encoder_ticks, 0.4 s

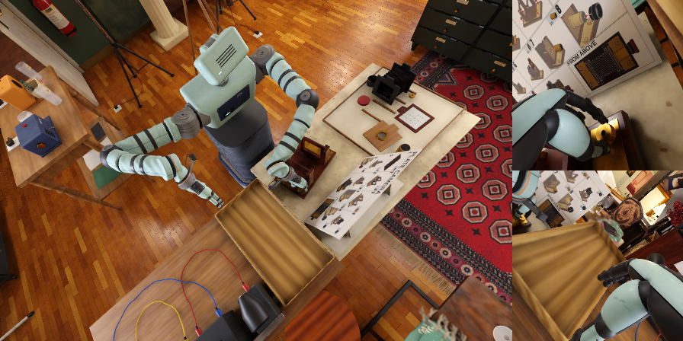R joints 111 120 -73 130 -103 74 -170, 458 -342 254, 0 0 -100, 99 17 0, 81, tips 13 -10 103, 18 89 104, 3 90 105. L joints 109 19 -89 75 95 -109 150, 608 -40 47, 0 0 -100, -85 -53 0, 7, tips 5 -27 105, 20 -55 105, 6 -38 58. Torso joints 109. Base. Camera 872 -261 1037, -43 12 -89, 63 75 -20
3308,3409,1213,3532,874,2890,118,81,13,-10,103,18,89,104,3,90,105,3287,2266,1041,2896,3129,804,3749,7,5,-27,105,20,-55,105,6,-38,58,109,0,0,2048

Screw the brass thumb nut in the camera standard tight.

3308,3409,1214,3533,874,2891,119,81,13,-10,103,18,89,104,3,90,105,3286,2269,1041,2901,3127,805,3745,2,-2,-29,104,27,-53,105,6,-38,57,109,0,0,2048
